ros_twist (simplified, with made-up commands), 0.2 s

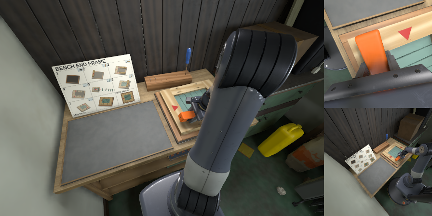R 389 -169 89, 27 27 -92, 96 -8 26, 42. Base. Head -20 49. Camera 14 128 679, 62 -23 -75, -35 -94 0

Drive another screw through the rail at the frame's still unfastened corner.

twist: {linear: {x: 0.000, y: 0.088, z: 0.028}, angular: {x: 0.00, y: 0.00, z: 0.00}}
gripper: {position: 0.032}
cmd_vel: {linear: {x: 0.000, y: -0.003}, angular: {z: -0.01}}
head: {pan: 0.00, tilt: 0.00}
